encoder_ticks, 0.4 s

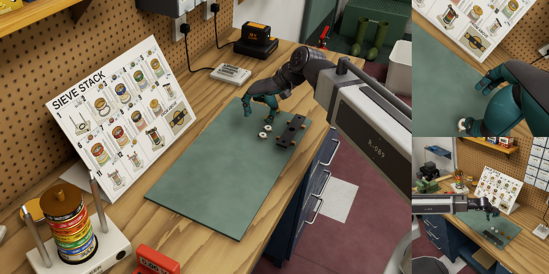R joints 35 89 54 25 -61 -47, 597 -287 110, 0 -2 -100, 100 8 0, 49, tips 15 16 122, 24 80 123, 6 80 123, -9 31 78, -18 32 70. Torso joints 700. Base. Camera 166 541 794, 46 -62 -64, -80 -60 0
2446,3060,54,2334,1359,1517,49,15,16,122,24,80,123,6,80,123,-9,31,78,-18,32,70,700,0,0,2048

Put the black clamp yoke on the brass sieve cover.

2567,3020,73,2408,1316,1356,49,15,15,122,24,80,123,6,80,123,-9,31,77,-18,33,71,700,0,0,2048
